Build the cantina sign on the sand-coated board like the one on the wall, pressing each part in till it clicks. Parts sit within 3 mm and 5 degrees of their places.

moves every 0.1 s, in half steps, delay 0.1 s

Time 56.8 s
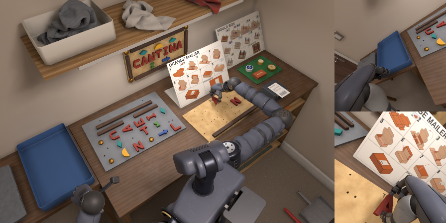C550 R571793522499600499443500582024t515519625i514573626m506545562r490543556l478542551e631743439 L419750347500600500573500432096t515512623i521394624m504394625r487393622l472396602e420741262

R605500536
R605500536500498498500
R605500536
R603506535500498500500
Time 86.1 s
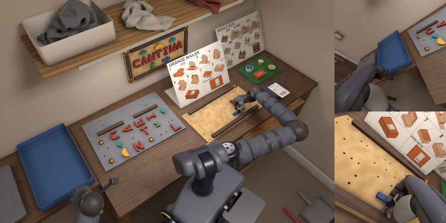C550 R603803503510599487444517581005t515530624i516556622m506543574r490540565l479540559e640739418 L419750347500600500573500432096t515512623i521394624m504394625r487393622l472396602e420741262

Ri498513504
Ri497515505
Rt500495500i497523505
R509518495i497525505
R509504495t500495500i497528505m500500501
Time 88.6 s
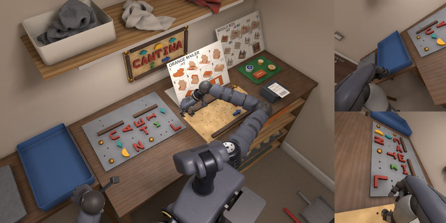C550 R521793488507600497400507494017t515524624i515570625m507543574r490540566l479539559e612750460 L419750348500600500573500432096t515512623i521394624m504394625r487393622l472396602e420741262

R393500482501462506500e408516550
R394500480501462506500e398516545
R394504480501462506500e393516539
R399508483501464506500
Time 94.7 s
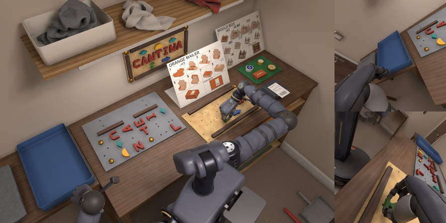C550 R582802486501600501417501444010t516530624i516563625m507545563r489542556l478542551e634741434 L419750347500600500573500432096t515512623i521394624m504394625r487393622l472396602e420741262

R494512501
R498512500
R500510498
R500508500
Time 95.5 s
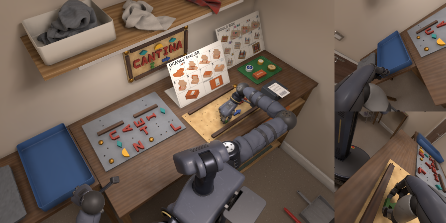C550 R581805486501600501417501444010t516529624i516563625m507545563r489542556l478542551e633741435 L419750347500600500573500432096t515512623i521394624m504394625r487393622l472396602e420741262

Rt500504499i500496499
R500498500t500499500i500501500
Rt500498500i501502500
R500496500t500497500i501503500
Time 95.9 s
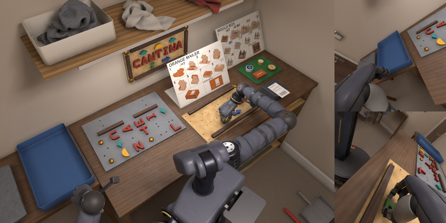C550 R581805486501600501417501444012t516528624i516564625m507545563r489542556l478542551e633741435 L419750347500600500573500432096t515512623i521394624m504394625r487393622l472396602e420741262

R500488500i500502500
R500480500t500498500m500500501r500500501
R502478504i499501500m500499505r500498503l500498504
R507482511t499499500i499502500m500498507r500498506l500499503
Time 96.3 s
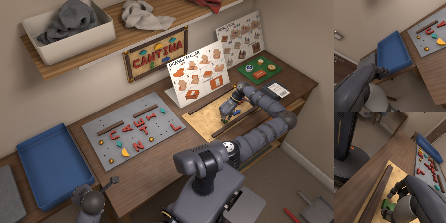C550 R581802486501600501417501444015t516525624i516567625m507545563r490542557l478542551e634741434 L419750347500600500573500432096t515512623i521394624m504394625r487393622l472396602e420741262

R512492523m500498508r500499504l501497504
R517502530498500502500m500500502r500500503l501499504
R512510523m500500502r500500502l501499504
R505514511m499500502r500500502l500501503
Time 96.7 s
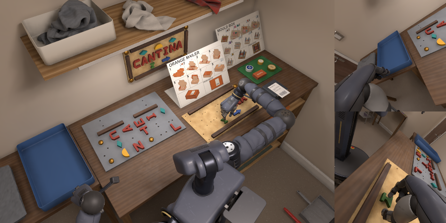C550 R584801491500600500417500444016t515525624i515569625m507543570r490540562l478539557e632742437 L419750348500600500573500432096t515512623i521394624m504394625r487393622l472396602e420741262

R502518502r500500502l501500502
R500522500m500500502r500500502
R502530500m500501502r500500502
R504538502
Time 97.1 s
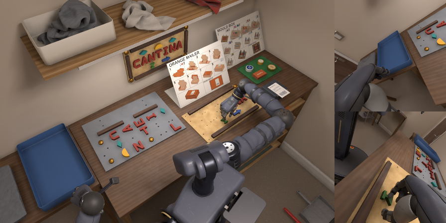C550 R583803491499600500417499444015t515525624i515566624m506543573r490540565l479539559e631742438 L419750347500600500573500432096t515512623i521394624m504394625r487393622l472396602e420741262

R506540503i499504502
R508538505501500494500i499506503r500500501
Ri499508503
Ri499509504
R509536507t500497500i499514504
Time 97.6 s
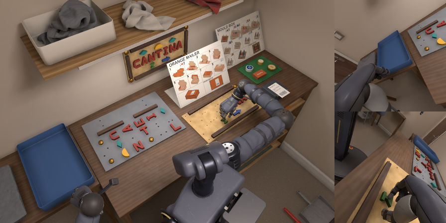C550 R583803491498600499417498444014t515525624i515564623m506544574r490540566l479539560e631742439 L419750346500600500573500432096t515512623i521394624m504394625r487393622l472396602e420741262

R509524507i499516504
R508512505i499517503
R506496503i499517502
R500480500i499516501
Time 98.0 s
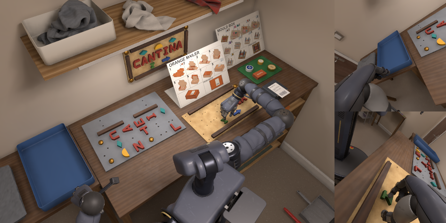C550 R584803492499600499417499444020t515522624i515569626m506544574r490540566l479539560e631742438 L419750347500600500573500432096t515512623i521394624m504394625r487393622l472396602e420741262

R487464494i500506500
R473454487i500493499
R444462478i501490499
R415476468i500492499
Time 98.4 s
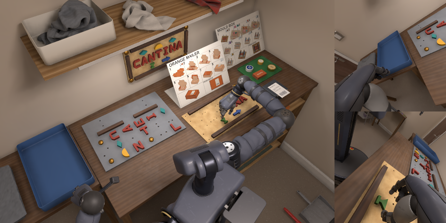C550 R580795490501600500417500444024t515522624i515578626m506544574r490540566l479539560e632741437 L419750347500600500573500432096t515512623i521394624m504394625r487393622l472396602e420741262

R399490463
R398496461
R398500461
R398500461500502502500
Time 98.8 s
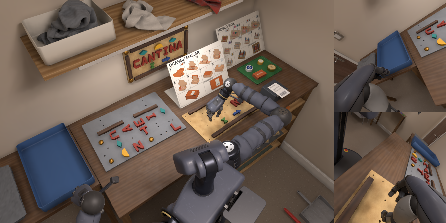C550 R559793482501600500417501444022t515522624i515573626m506544574r490540566l479539560e630742441 L419750347500600500573500432096t515512623i521394624m504394625r487393622l472396602e420741262

R399500463
R399500463
R398502461
R398500461
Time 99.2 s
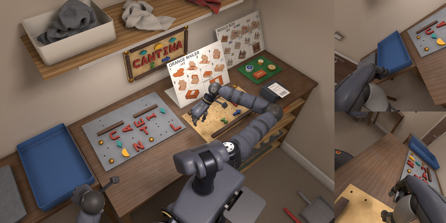C550 R537793474501600500417501445022t515522624i515573625m506544574r490540566l479539560e623745450 L419750347500600500573500432096t515512623i521394624m504394625r487393622l472396602e420741262

R398500461
R398500461
R398500461
R397500463e418520551
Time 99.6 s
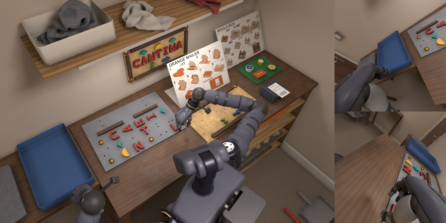C550 R514793465501600500417501445022t515522624i515573625m506544574r490540566l479539560e610751462 L419750347500600500573500432096t515512623i521394624m504394625r487393622l472396602e420741262

R400500461500502500500
R400498461
R398500461
R397500463
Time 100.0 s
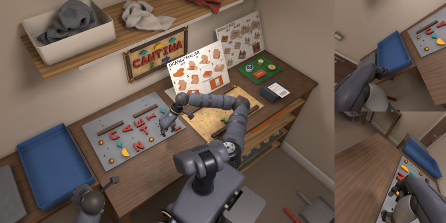C550 R492793457501600500416501445022t515522624i515573625m506544574r490540566l479539560e591756472 L419750347500600500573500432096t515512623i521394624m504394625r487393622l472396602e420741262

R399500463e399508521
R400500461e396504513
R400500461e397502507
R398500461500502502500
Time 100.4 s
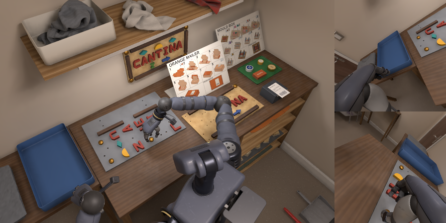C550 R470793449501600499416501445022t515522624i515573625m506544574r490540566l479539560e568758477 L419749348500600500573500432096t515512623i521394624m504394625r487393622l472396602e420741262

R398500461
R398500461
R402506461
R407512464502500502500
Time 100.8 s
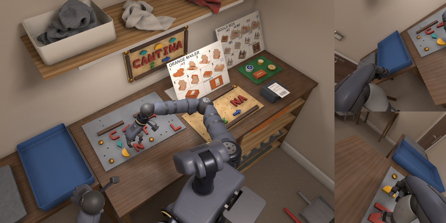C550 R448793440501600499416501446022t515522624i515573625m506544574r490540566l479539560e544759475 L419750347500600500573500432096t515512623i521394624m504394625r487393622l472396602e420741262

R428524474e434504477
R455532485
R483524494
hold
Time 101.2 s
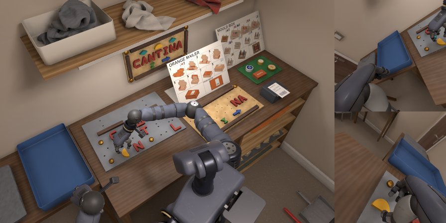C550 R434798435501600500416501446022t515522624i515573625m506544574r490540566l479539560e529760470 L419750347500600500573500432096t515512623i521394624m504394625r487393622l472396602e420741262

hold
R500500500
R500502500
R500510500
R502520502
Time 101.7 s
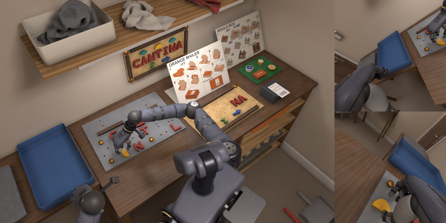C550 R434799435500600500416500446022t515522624i515573625m506544574r490540566l479539560e529760470 L419750347500600500573500432096t515512623i521394624m504394625r487393622l472396602e420741262

R502526502
R500526500
R500520500
R500514500
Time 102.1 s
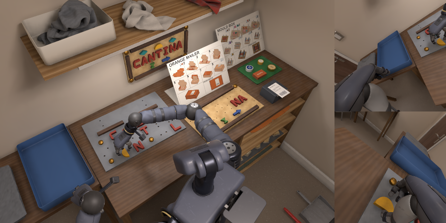C550 R434804435500600500416500446022t515522624i515573625m506544574r490540566l479539560e529763470 L419750347500600500573500432096t515512623i521394624m504394625r487393622l472396602e420741262

R500506500500502502500
hold
R500498500500500500500
hold
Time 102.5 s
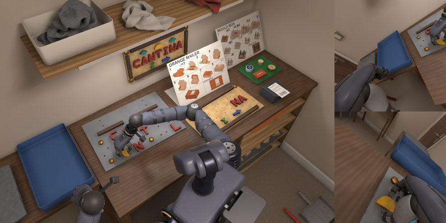C550 R434806435500600500415500447022t515522624i515573625m506544574r490540566l479539560e530764470 L419750347500600500573500432096t515512623i521394624m504394625r487393622l472396602e420741262

R500500500t500503500i500495500
Rt500504500i500494500
Rt500504500i500494500
Rt500504500i500494500
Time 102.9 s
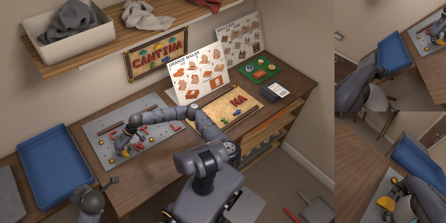C550 R434806435500600500416500446018t515524624i515569626m506544574r490540566l479539560e530764470 L419750347500600500573500432096t515512623i521394624m504394625r487393622l472396602e420741262

Rt500504500i500494500
Rt500503499i500496499
Rt500509498i501491497m500500498r500500498l500501498
Rt501515496i502486495m500500497r500500497l500500497
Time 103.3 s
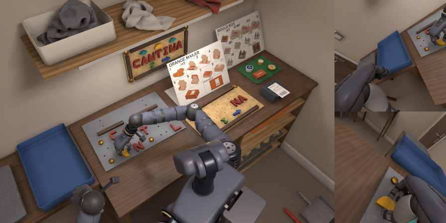C550 R434806435500600500416500446015t515525625i515566626m506544574r490540566l479539560e530764470 L419750347500600500573500432096t515512623i521394624m504394625r487393622l472396602e420741262

R500498500t501516496i502485495l501500497
R500490500t502517496m500500497r500500497l501500497
R502480500i502485496m500500497r500500497
R506464503500502500500m500500497l500500498
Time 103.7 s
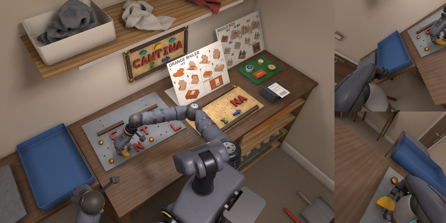C550 R434805435500600500416500446013t515526624i515564625m506544571r490540563l479539556e530764470 L419750347500600500573500432096t515512623i521394624m504394625r487393622l472396602e420741262

R515450510500506500500m500500497r500500497l500500498
R543450527500514500500e544470521
R571460546500522500500m500500497r500501497l500501498e583470531
R590480558500528500500
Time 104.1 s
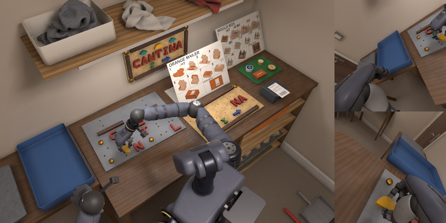C550 R438796438500600500413500451013t515527624i515565626m506544567r490540559l479539554e534759472 L419750347500600500573500432096t515512623i521394624m504394625r487393622l472396602e420741262

R596494561500530500500m500500497r500501498l500501498
R596500561498530498500
R594500559498530498500
R594500559500530498500m500501498r500501499l500501499
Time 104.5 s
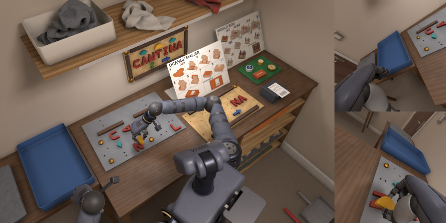C550 R458793451500600500404500471013t515527624i515565626m506544564r490541557l478541552e558757477 L419750348500600500573500432096t515512623i521394624m504394625r487393622l472396602e420741262

R594500561500530498500
R594500561500530500500
R594500561500530500500r499502499e608484474
R594500561500530498500e600480469
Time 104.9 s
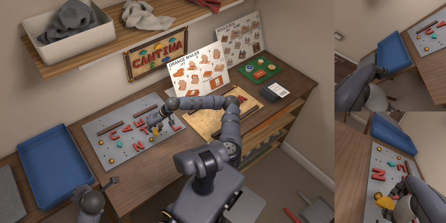C550 R479793464500600500400500493013t515527624i515565626m506545562r490542556l478542551e582756475 L419750348500600500573500432096t515512623i521394624m504394625r487393622l472396602e420741262

R596500561500530498500e593480462
R594500559500530498500
R594498561500528500500
R596500561500528500500
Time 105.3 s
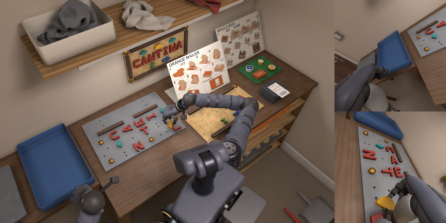C550 R500793477500600500401500516013t515527624i515565626m506545562r490543556l478542551e603752467 L419750347500600500573500432096t515512623i521394624m504394625r487393622l472396602e420741262

R596500561500530500500
R594500561500530498500
R594500561500530498500
R594500561500530498500
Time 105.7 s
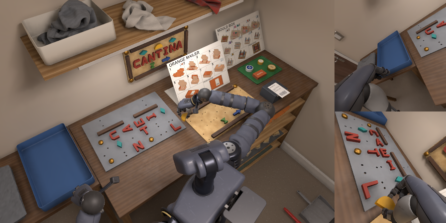C550 R520793490500600500407500537013t515527624i515565626m506545562r490543556l478542551e618748455 L419750347500600500573500432096t515512623i521394624m504394625r487393622l472396602e420741262

R594500561500530500500
R594500561500530500500e535496460
R594500559500530498500e528496463
R594500559500530498500e521494470
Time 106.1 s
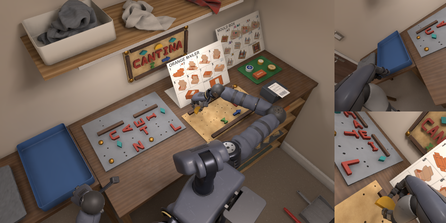C550 R541793503500600500418500557013t515527624i515565626m506545562r490543556l478542551e627746445 L419750347500600500573500432096t515512623i521394624m504394625r487393622l472396602e420741262

R594502559500530500500
R594502561500530500500
R590510558500530498500
R566524543502522498500
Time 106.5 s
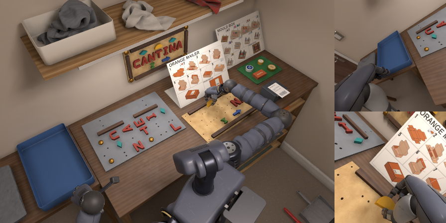C550 R561794516500600499433501574013t515527624i515565626m506545562r490543556l478542551e631744439 L419750347500600500573500432096t515512623i521394624m504394625r487393622l472396602e420741262

R540534524502514500500
R519524510
hold
R500500500500500498500
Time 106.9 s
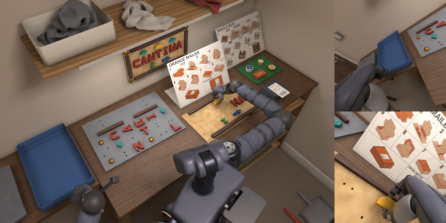C550 R572799522500600500442500582013t515527624i515565626m506545562r490543556l478542551e632743438 L419750348500600500573500432096t515512623i521394624m504394625r487393622l472396602e420741262

hold
R498500500
hold
hold
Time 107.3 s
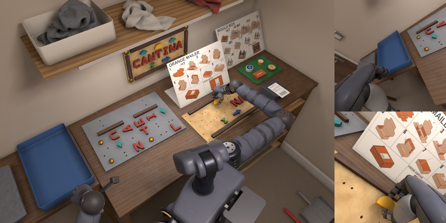C550 R572799522501600500442501582013t515527624i515565626m506545562r490543556l478542551e632743438 L419750348500600500573500432096t515512623i521394624m504394625r487393622l472396602e420741262

R500510498
R500518496
R500520498
R500516502
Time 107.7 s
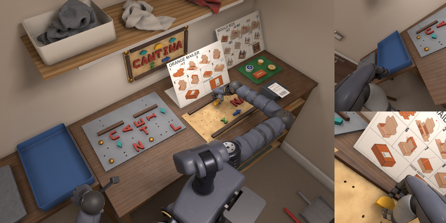C550 R572801522501600500442501582013t515527624i515565626m506545562r490543556l478542551e632743438 L419750347500600500573500432096t515512623i521394624m504394625r487393622l472396602e420741262

R500514504
R500510504
R502510502
R502512500
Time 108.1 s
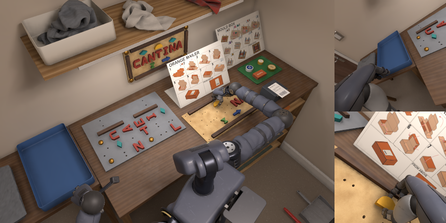C550 R572804523501600500442501582013t515526624i515565625m506545562r490543556l478542551e631743439 L419750347500600500573500432096t515512623i521394624m504394625r487393622l472396602e420741262

hold
R500504500
hold
R500502500
Rt501512497i502488497
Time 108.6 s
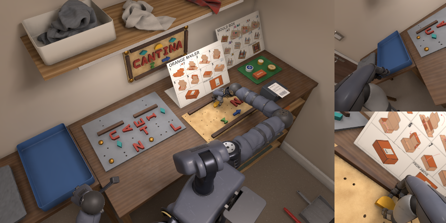C550 R572806522501600500442501582015t515526624i515566626m506545562r490543556l478542551e631743439 L419750347500600500573500432096t515512623i521394624m504394625r487393622l472396602e420741262

Rt500504499i501496499
R500500500t500499500i500501500
R500498500t500498500i500502500
R500496500t500497500i500503500
R500488500t500496500i500504500
R500480498i500504500m500499505r500498504l501499504
R503478494t500499500m500498507l500499503
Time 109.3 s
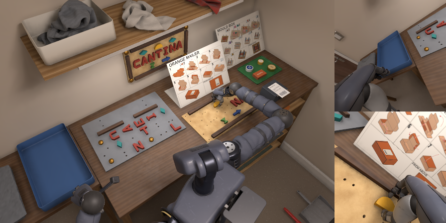C550 R572804522501600500442501582020t515522624i515570626m506545562r490543556l478542551e631743439 L419750348500600500573500432096t515512623i521394624m504394625r487393622l472396602e420741262

R507480489m500499508r500498507l501498506
R515490477500500502500m500500506r500500504l500499503e515504475
R521500470m500500505r500500504e517504470
R517508478m500500502l500500502e513500477
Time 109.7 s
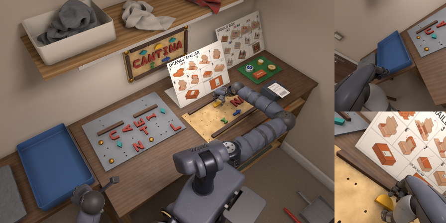C550 R574801519500600500442500582021t515522624i515572626m507544571r490541562l478540556e633743436 L419750348500600500573500432096t515512623i521394624m504394625r487393622l472396602e420741262

R507514489m500500502r500500502e505498490
R502520496r500500502e500498498
R500524500l501500502
R502532498r500499501
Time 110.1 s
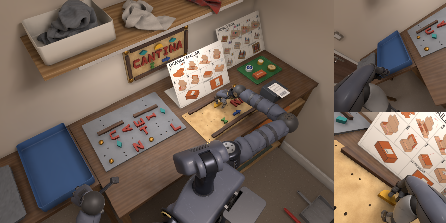C550 R576803517499600501442499582020t515522624i515571625m507543574r490541565l478539558e635743432 L419750347500600500573500432096t515512623i521394624m504394625r487393622l472396602e420741262

R502540498r500499501
R502540498
hold
Ri501503501
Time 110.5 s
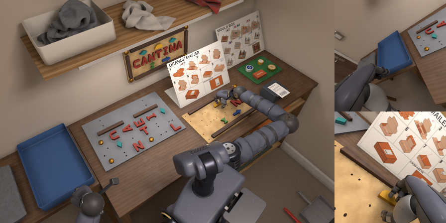C550 R575803517497600504443495582020t515522624i515569624m507543574r490540566l479539560e635743432 L419750346500600500573500432096t515512623i521394624m504394625r487393622l472396602e420741262

hold
Rt500496500i501509502
R502524498t500487500i501520502
R502510498t500487500i501523501
R500496500i501525500
R496482502i501523499
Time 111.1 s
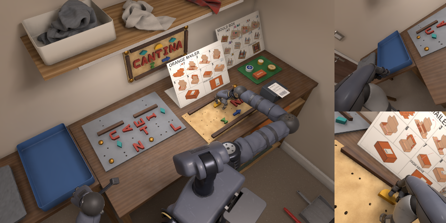C550 R576803516498600502443498582032t515512625i516576625m507544574r490540566l479539560e635743432 L419750347500600500573500432096t515512623i521394624m504394625r487393622l472396602e420741262

R486462498i500505500
R473454489i499493501
R444462478i499489501
R417476469i499492500
